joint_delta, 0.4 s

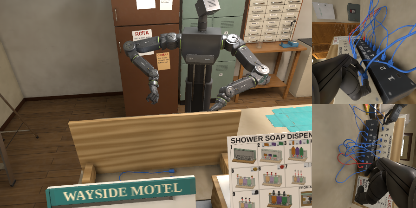R joints 62 79 -95 130 0 -46 27, 473 -302 184, 56 -47 -68, 64 77 0, 16, tips 14 19 91, 14 59 91, 5 36 62, -8 34 56, -18 33 50. L joints 62 38 -76 89 39 -34 -25, 657 111 200, 71 20 -68, -27 96 1, 4, tips 13 -26 91, 15 -49 93, 6 -37 53, -8 -36 47, -18 -35 43. Torso joints 815. Base. Camera 1737 30 1019, -82 -19 -54, -20 98 -4

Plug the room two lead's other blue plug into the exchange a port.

Rt500499500i500500500m500500500r500500500l500500500 L502492495475508516488496t503486493i503514491m500499499r500499499l500500499 B500500500
